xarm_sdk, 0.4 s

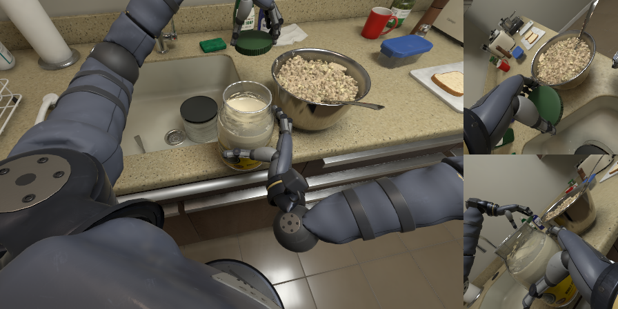R 385 175 1011, 20 97 -12, 98 -19 11, 96, tips 15 -32 110, 21 126 111, 4 126 112, -13 126 108, -30 122 87. L 602 292 1085, 0 0 -100, -65 76 0, 92, tips 15 8 124, 21 -98 125, 4 -99 125, -13 -96 121, -28 -92 108. Camera 110 40 1349, 48 32 -82, 55 -83 0
right.set_servo_cartesian([385.2, 174.9, 1011.0, 138.8, -80.6, 119.7])
right.set_gripper_position(850)
right.move_thumb(15.3, -32.0, 110.3)
right.move_index(21.1, 125.7, 111.1)
right.move_middle(3.9, 125.6, 112.0)
right.move_ring(-12.7, 126.0, 108.3)
right.move_little(-29.7, 121.9, 87.3)
left.set_servo_cartesian([601.8, 292.3, 1084.8, 179.9, 0.1, -139.7])
left.set_gripper_position(813)
left.move_thumb(14.8, 8.3, 124.2)
left.move_index(21.3, -97.8, 124.8)
left.move_middle(4.1, -99.3, 125.0)
left.move_ring(-12.7, -95.6, 121.4)
left.move_little(-27.6, -92.3, 108.0)

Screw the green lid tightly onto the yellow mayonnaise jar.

right.set_servo_cartesian([387.3, 184.5, 1009.2, 133.7, -81.3, 124.8])
right.move_thumb(15.3, -33.2, 110.2)
right.move_index(21.1, 115.2, 118.6)
right.move_middle(3.8, 118.1, 118.5)
right.move_ring(-12.7, 118.5, 114.8)
right.move_little(-28.2, 113.9, 94.8)
left.set_servo_cartesian([513.9, 247.0, 1126.0, 179.9, 0.0, -150.7])
left.set_gripper_position(678)
left.move_thumb(14.3, -26.2, 127.2)
left.move_index(19.5, -77.3, 125.8)
left.move_middle(5.1, -87.3, 125.0)
left.move_ring(-12.1, -89.9, 122.2)
